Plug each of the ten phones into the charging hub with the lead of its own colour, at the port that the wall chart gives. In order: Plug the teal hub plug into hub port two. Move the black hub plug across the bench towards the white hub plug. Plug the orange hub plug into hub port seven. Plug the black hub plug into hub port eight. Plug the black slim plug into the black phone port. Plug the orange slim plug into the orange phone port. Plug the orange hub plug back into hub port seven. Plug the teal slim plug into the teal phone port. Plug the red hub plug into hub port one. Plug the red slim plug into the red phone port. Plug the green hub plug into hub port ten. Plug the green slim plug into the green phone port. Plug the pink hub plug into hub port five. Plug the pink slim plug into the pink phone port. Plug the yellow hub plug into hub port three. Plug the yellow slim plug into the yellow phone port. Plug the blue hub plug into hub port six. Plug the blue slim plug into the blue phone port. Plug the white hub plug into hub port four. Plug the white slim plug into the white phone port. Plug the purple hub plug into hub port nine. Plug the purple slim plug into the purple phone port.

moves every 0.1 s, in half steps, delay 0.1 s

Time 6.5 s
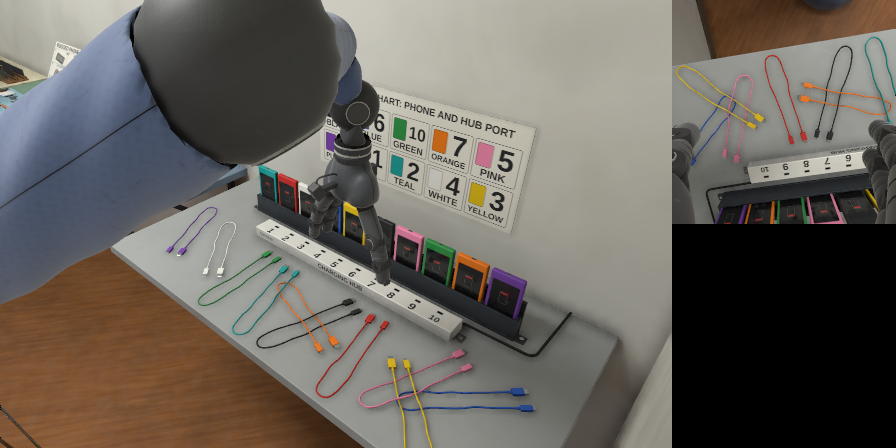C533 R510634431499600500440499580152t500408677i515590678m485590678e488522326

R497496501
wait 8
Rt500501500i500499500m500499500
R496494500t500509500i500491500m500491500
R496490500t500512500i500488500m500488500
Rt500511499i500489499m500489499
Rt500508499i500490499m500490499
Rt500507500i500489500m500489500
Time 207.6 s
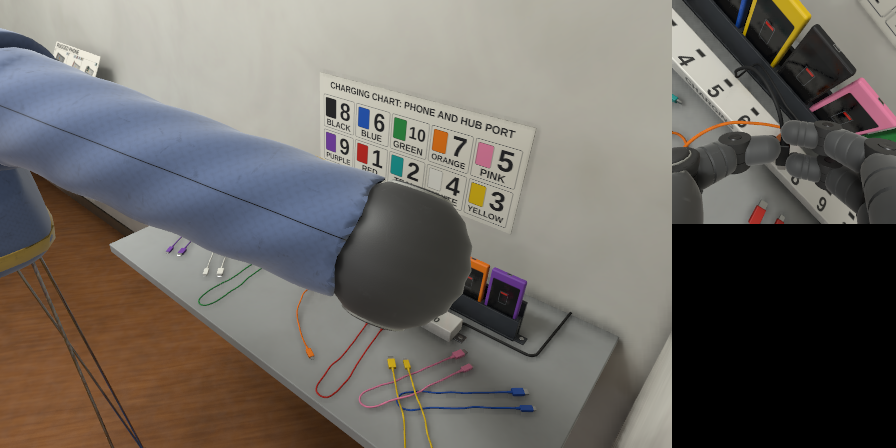C533 R519673484537570562591459492002t500485659i515507661m485513661e515562333

R518462546557532500500e492556510
R519460549561532502500e495570529
R519456556564532504500e495584545
R521452562567532507500e496594564
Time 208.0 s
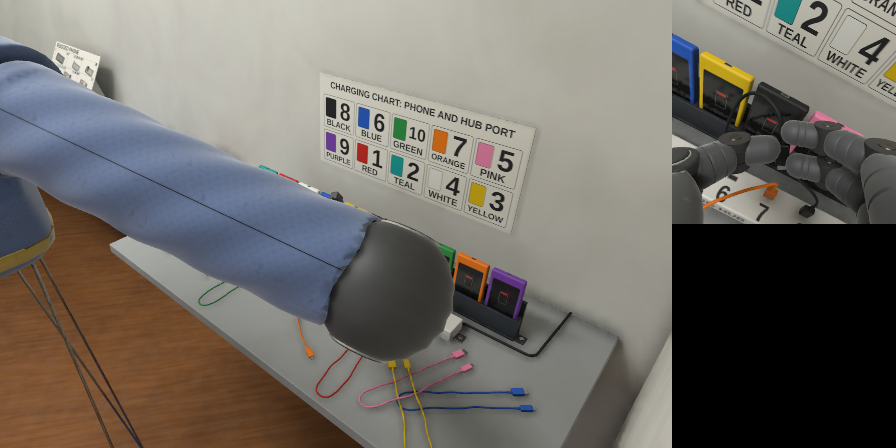C533 R524664494552543574586472457002t500485659i515507661m485513661e513573334

R523454565562528507500e496592573
R524460564550522505500e496578573
R521472553533514502500e497554563
R515490536516508500500
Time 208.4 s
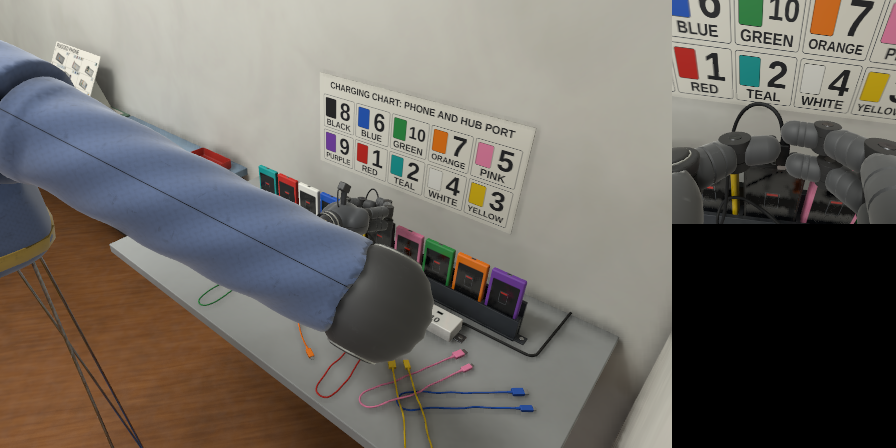C533 R530655507563518576577497437002t500485659i515507661m485513661e513589348

R507500520
R502502508
hold
hold
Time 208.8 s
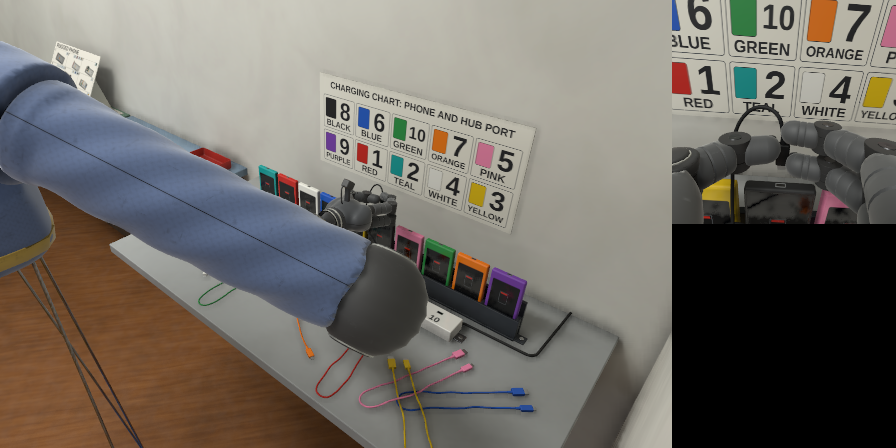C533 R532655510565515575576499435002t500485659i515507661m485513661e513593353

hold
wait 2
R496500498502496501500
R496506495504492505500
R497510494504492505500
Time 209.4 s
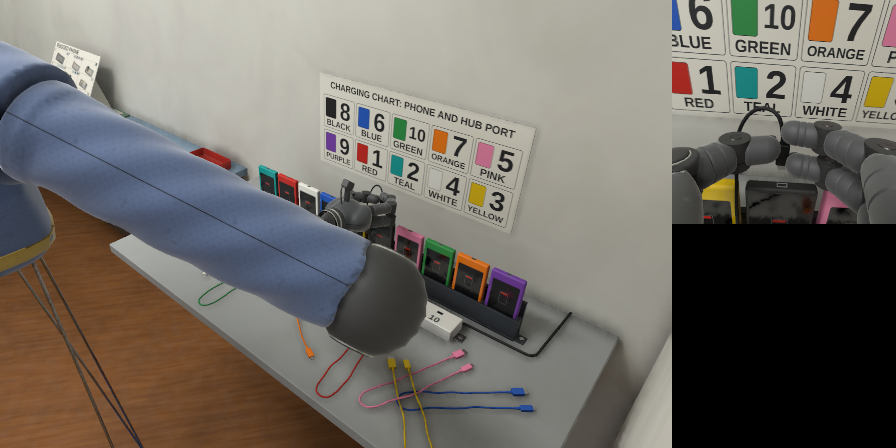C533 R532655511564515576576500435002t500485659i515507661m485513661e513593353

R496510495503492504500
R496508498501492503500
R496508498
R496508498502498501500
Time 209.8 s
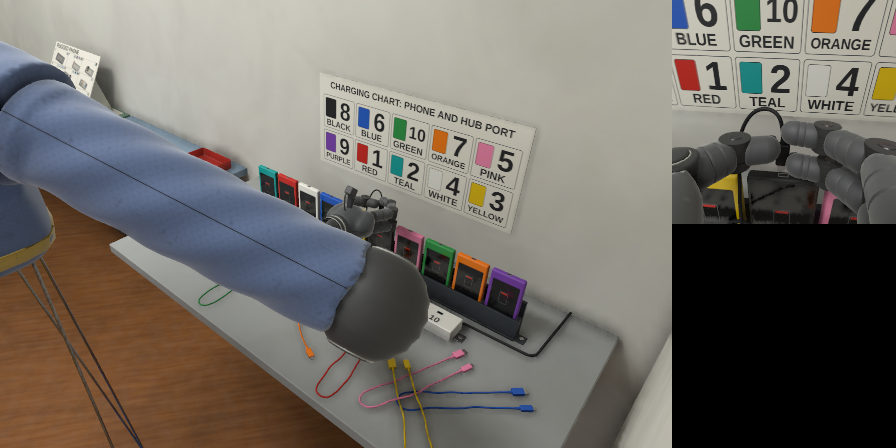C533 R532658510559515579580504440002t500485659i515507661m485513661e512591350

R496508500502498501500
R499504502
R498500504
R498500504
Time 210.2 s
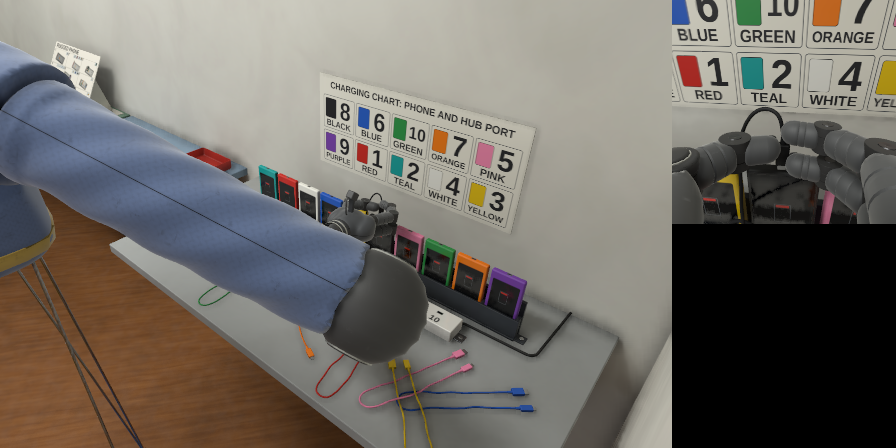C533 R532660510558515580581505441002t500485659i515507661m485513661e512592350

R498500504
R499500502
R499500502
R499500502
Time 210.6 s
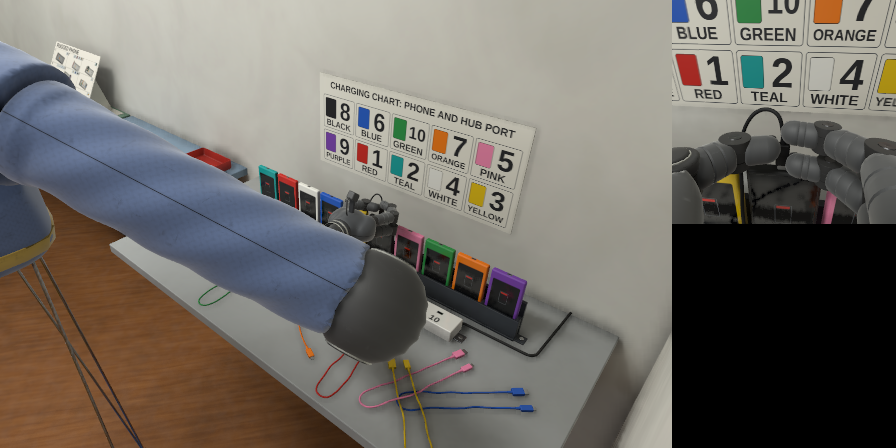C533 R532660510558515580581505441002t500485659i515507661m485513661e512593351

R499502502
hold
R497496501
hold
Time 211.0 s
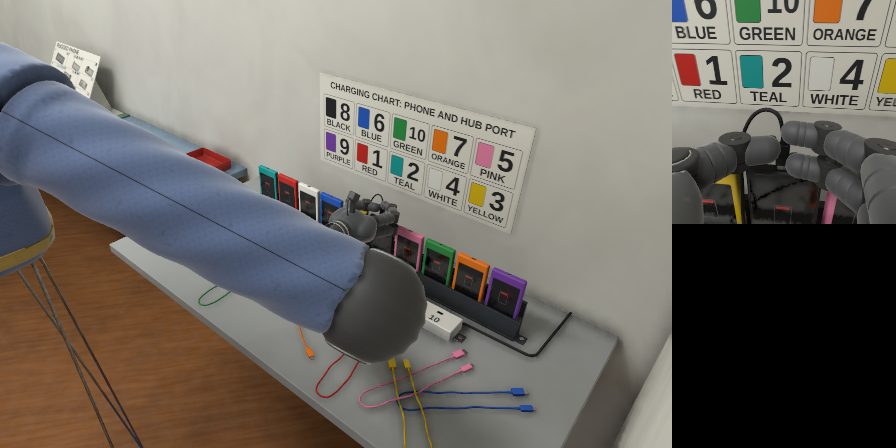C533 R533661511558515580581505441002t500485659i515507661m485513661e512593351

hold
hold
hold
hold
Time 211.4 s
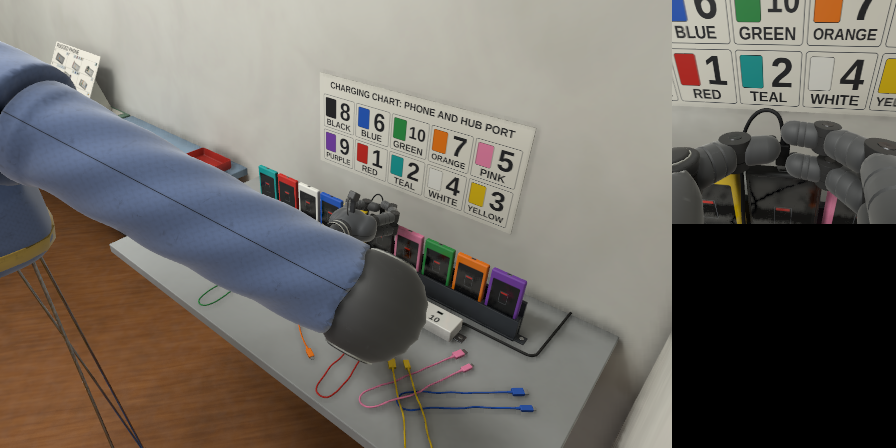C533 R533660511558515580581505441002t500485659i515507661m485513661e512593351

R497494501
R497490501
R495484497
R493484496
R495488497
